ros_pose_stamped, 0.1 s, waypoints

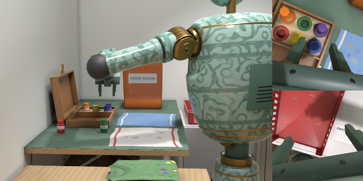R 402 -275 155, 25 0 -97, -1 -100 0, 110. L 492 363 118, 50 -17 -85, -34 -94 -1, 52. Base. Camera -1120 1011 399, 88 -44 -15, -45 -90 0
right_pose: {position: {x: 0.4017, y: -0.2745, z: 0.1547}, orientation: {x: -0.992, y: 0.006, z: -0.127, w: 0.000}}
right_gripper: {position: 0.1100}
left_pose: {position: {x: 0.4917, y: 0.3632, z: 0.1175}, orientation: {x: 0.946, y: -0.168, z: 0.274, w: 0.041}}
left_gripper: {position: 0.0520}
base: {forward: 0.0000, left: 0.0000, turn_left: 0.000}

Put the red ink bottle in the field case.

right_pose: {position: {x: 0.4018, y: -0.2745, z: 0.1546}, orientation: {x: -0.992, y: 0.006, z: -0.127, w: 0.000}}
left_pose: {position: {x: 0.4921, y: 0.3632, z: 0.1341}, orientation: {x: 0.947, y: -0.169, z: 0.270, w: 0.040}}
base: {forward: 0.0001, left: 0.0000, turn_left: 0.000}
